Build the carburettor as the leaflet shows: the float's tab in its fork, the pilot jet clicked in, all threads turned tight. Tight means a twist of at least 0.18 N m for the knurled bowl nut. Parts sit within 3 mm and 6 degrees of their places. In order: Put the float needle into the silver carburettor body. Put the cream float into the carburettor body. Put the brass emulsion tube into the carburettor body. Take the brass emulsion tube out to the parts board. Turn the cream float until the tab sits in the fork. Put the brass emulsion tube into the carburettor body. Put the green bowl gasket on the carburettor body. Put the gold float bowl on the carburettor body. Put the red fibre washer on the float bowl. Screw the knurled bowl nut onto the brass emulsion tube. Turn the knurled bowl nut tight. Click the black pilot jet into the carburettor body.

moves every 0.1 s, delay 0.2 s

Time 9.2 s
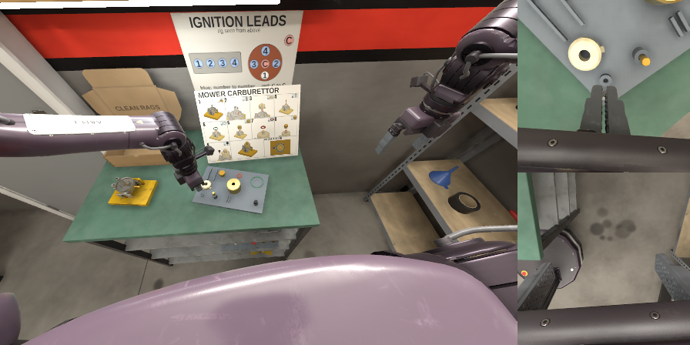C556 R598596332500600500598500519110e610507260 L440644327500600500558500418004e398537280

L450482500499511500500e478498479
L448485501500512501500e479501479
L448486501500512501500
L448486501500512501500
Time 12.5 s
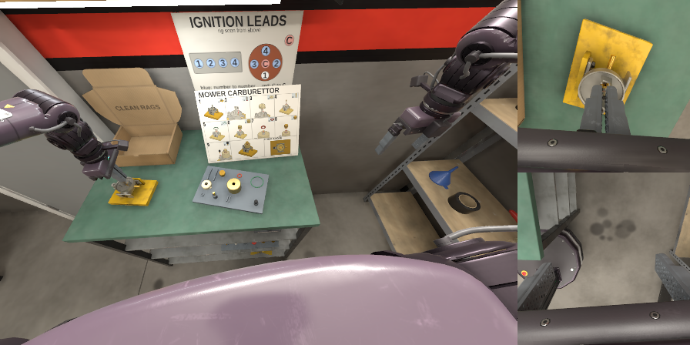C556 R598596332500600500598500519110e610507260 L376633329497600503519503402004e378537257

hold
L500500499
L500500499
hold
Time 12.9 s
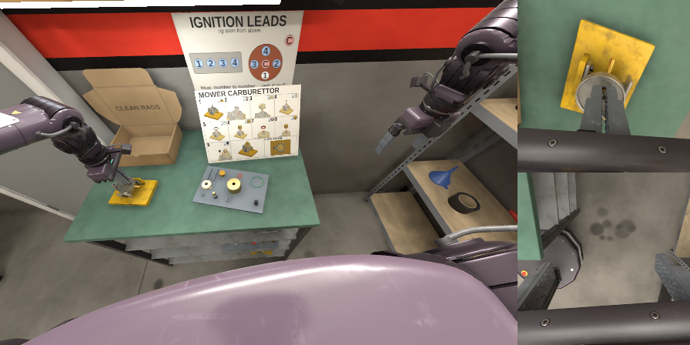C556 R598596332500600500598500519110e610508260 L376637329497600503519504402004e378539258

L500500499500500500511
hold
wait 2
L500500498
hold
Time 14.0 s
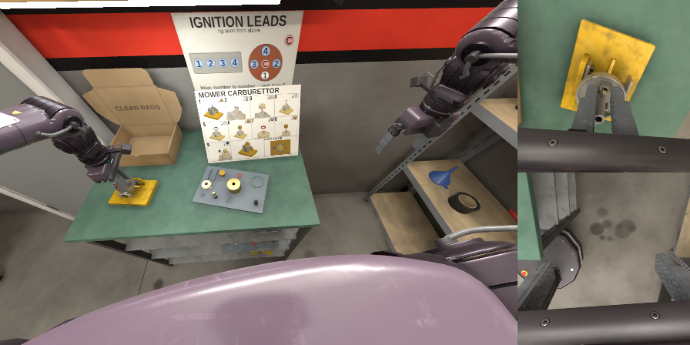C556 R598596332500600500598500519110e610507260 L376636329497600502519503402015e378539258

L515475498498491498538
L522483500499486498500
L526494500499483499500
L528500500500482500500
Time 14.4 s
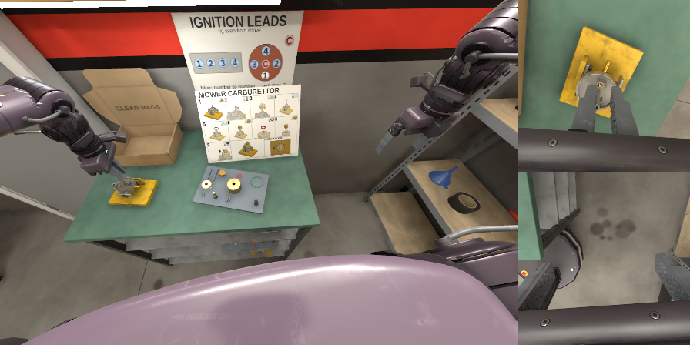C556 R598596332500600500598500519110e610508260 L381626329500600500529500404015e378536257

L527502500500482500500
L526504499500482500500
L526505499500482500500
L527507499500482500500
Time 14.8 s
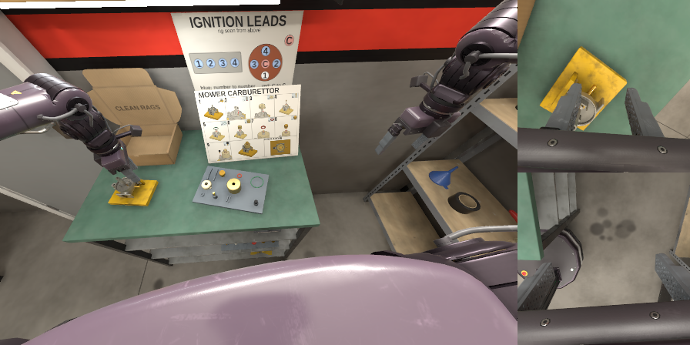C556 R598596332500600500598500519110e610507260 L392626329500600500554500416053e379536259

L526508500500482500500
L525509500500483499500
L525509500501483499500
L525510499501482500500
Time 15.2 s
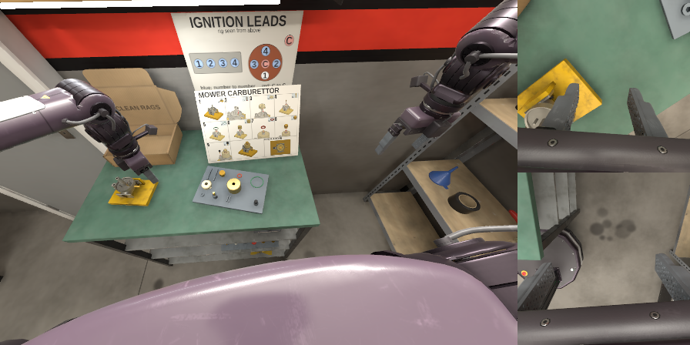C556 R598596332500600500598500519110e610508260 L404630330500600500575500434053e381538263

L525509499500482500500
L525509499500482500500e510503513
L525510500500482500500
L525509500500482500500
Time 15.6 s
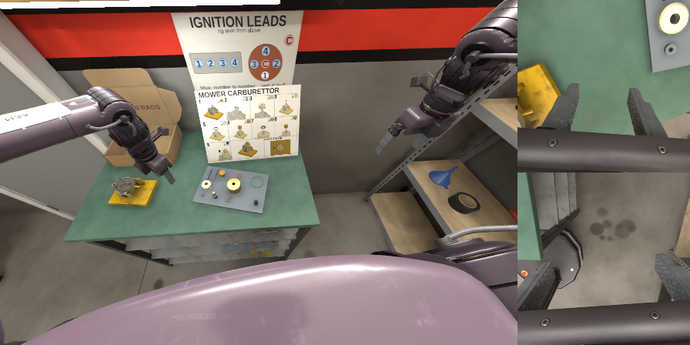C556 R598596332500600500598500519110e610507260 L417635330500600500591500459053e384541268

L525509499500482500500e512503514
L525510499501482499500e512501513
R499499498 L525510499501482499500e514504514
L525509499500482500500
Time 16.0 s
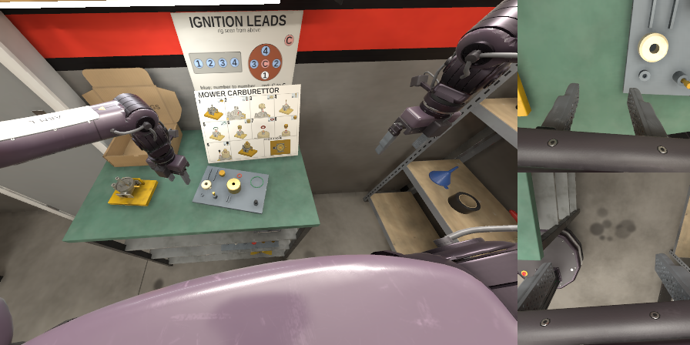C556 R598596332500600500598500519110e610508260 L426639330500600500598500482053e388543272

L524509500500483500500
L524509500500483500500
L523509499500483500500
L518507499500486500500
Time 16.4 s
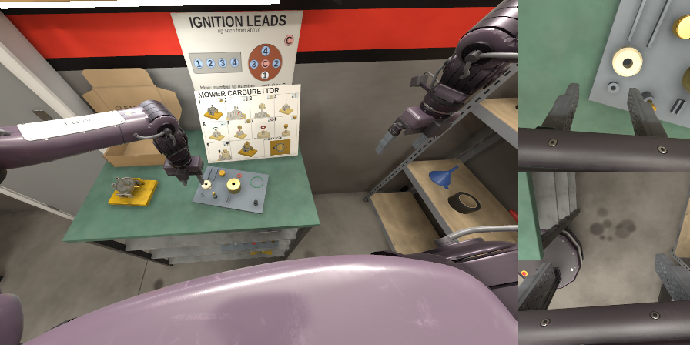C556 R598596332500600500598500519110e610507260 L437643331500600500600500509053e393545278

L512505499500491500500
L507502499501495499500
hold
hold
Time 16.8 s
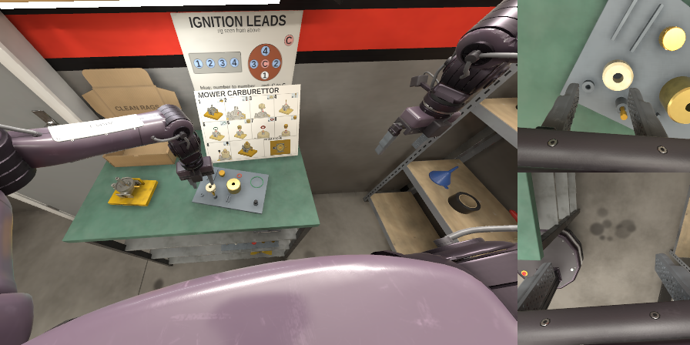C556 R598596332500600500598500519110e610507260 L445646331500600500596500527053e397549282

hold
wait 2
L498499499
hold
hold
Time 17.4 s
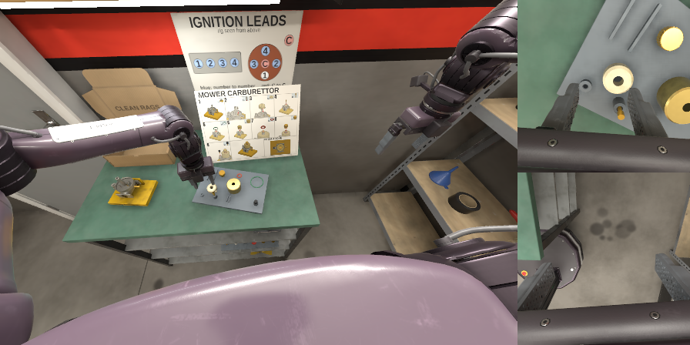C556 R598596332500600500598500519110e610507260 L445646331500600500596500528053e397549281

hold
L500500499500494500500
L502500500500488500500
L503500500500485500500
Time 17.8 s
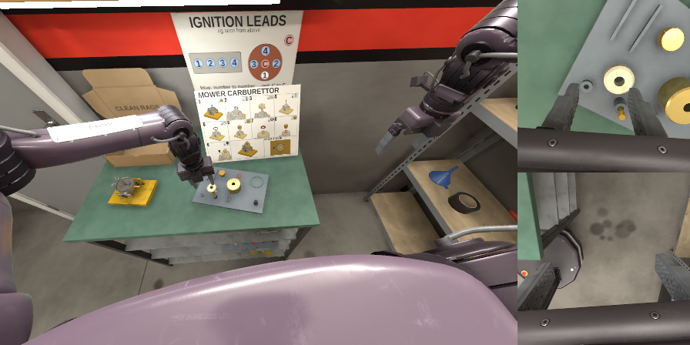C556 R598596332500600500598500519110e610507260 L445646331500600500596500529053e397549281

L502500501500483500500e506498504
L502500500500482500500e506494504
L502500500500483500500
L503500500500483500500
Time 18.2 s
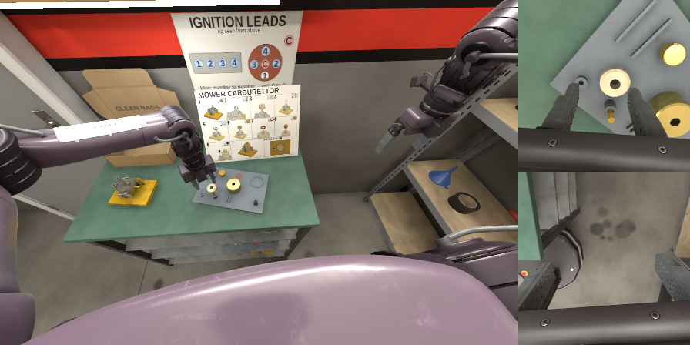C556 R598596332500600500598500519110e610508260 L446647332500600500586500551053e398550282

L503500500500483500500
L502501500500483500500
L502501500500483500500
L503501500500483500500e505498504
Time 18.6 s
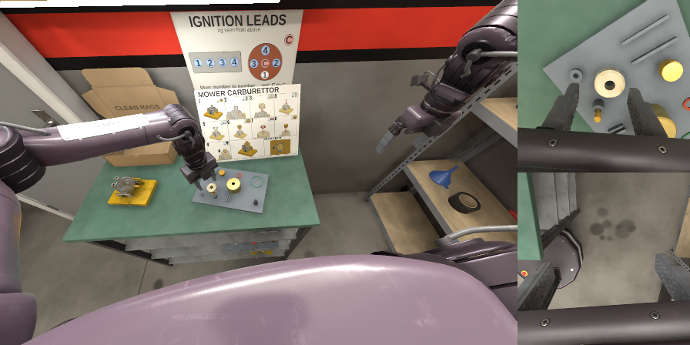C556 R598596332500600500598500519110e610507260 L448646332500600500567500574053e400550283

L502502500500483500500e506495504
L502506500501485500500
L502511499500487500500
L501514499500492500500
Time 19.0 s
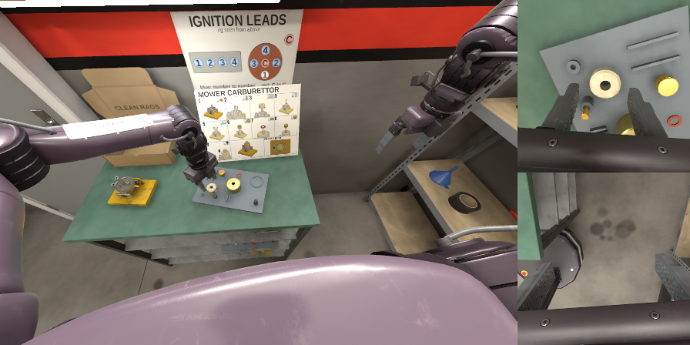C556 R598595332500600500598500519110e610507260 L449647333500600500549500587053e401549284

L500516499
L499515499
L499511499
L499506499
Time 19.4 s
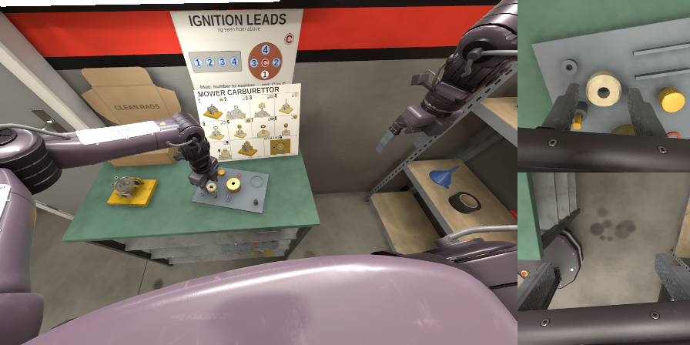C556 R598595332500600500598500519110e610507259 L450654333500600500541500591053e402553285

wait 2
L499499498500500500460
L499499498500500500460
L499499499500500500460
hold
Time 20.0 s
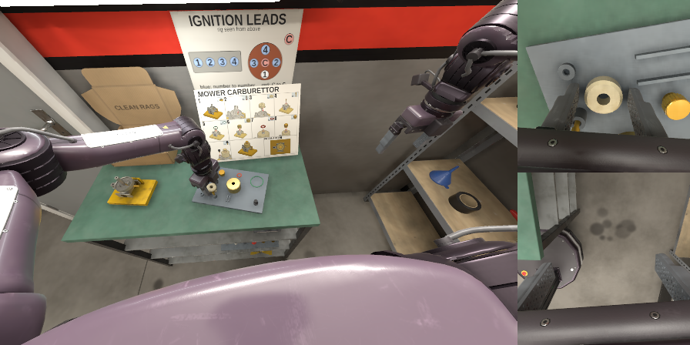C556 R598595332500600500598500519110e610507259 L449656333500600500541500591053e403555285

L500499499500500500460
L500500499500500500461e504497502
hold
hold
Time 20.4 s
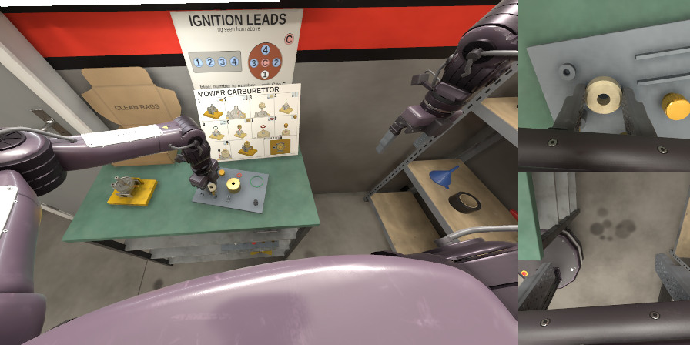C556 R598595332500600500598500519110e610507259 L449656333500600500541501591038e403555285

hold
hold
hold
L499489498
L498478498
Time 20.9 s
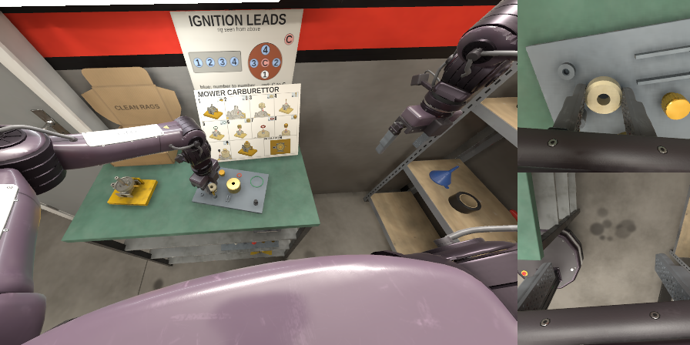C556 R598595332500600500598500519110e610507260 L449656333500600500541501591038e403554286

L495467499
L488462498e490475493
L473468497500499499500e485474488
L457478497500498500500e477480481
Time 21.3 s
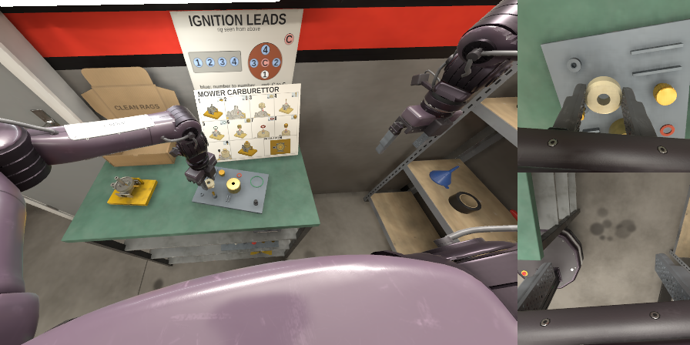C556 R598595332500600500598500519110e610507259 L448646333500600500541500591038e401550284

L449485496500498500500e476489479
L446487497500498500500
L446488497500497500500
L447488496
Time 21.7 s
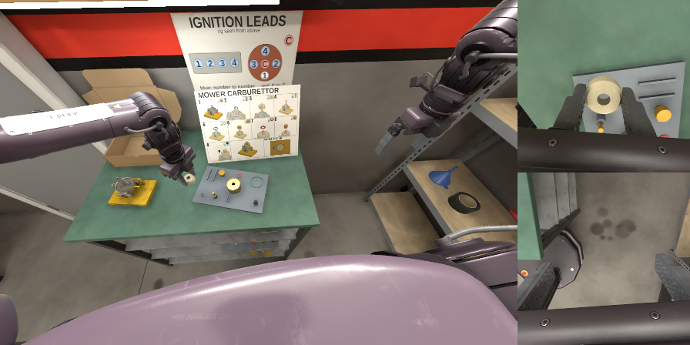C556 R598596332500600500598500519110e610508260 L430637332500600500538500592038e392542276

L448488496500498500500
L448488496500498500500
L448488497500498500500e491495486
L448490496500498501500e494494489
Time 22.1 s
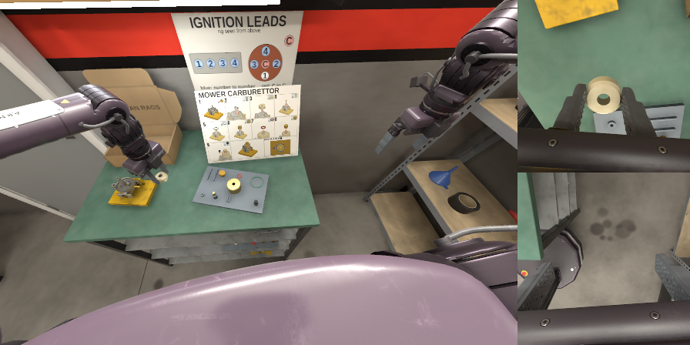C556 R598596332500600500598500519110e610508260 L404631331501600500535500594038e381540264

L451492497500498501500
L455495497
L461498497500499500500
L468499498
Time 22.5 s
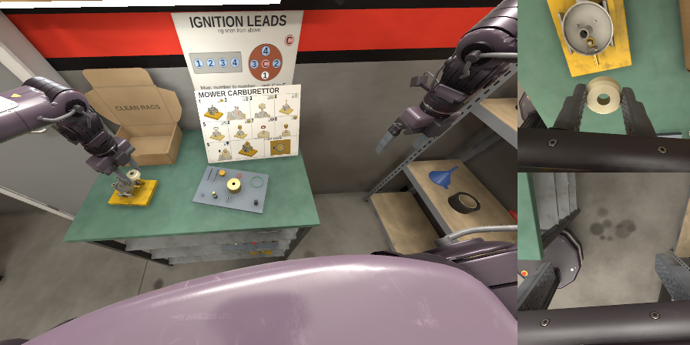C556 R598596332500600500598500519110e610507260 L385628330500600500532500595038e379538259

L476500498
L485500498
L493500498
hold
